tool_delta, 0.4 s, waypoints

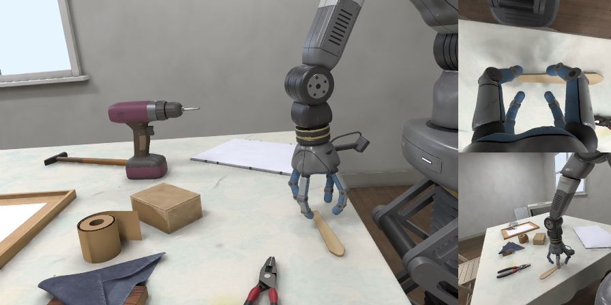R 145 309 644, 7 100 2, -67 6 -74, 54, tips 0 -34 123, 34 0 123, 0 34 123, -34 0 123. Camera 342, -2 29 96, 100 8 0

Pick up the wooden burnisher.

R497501521500500500485t500510500i491500500m500491500r509500500
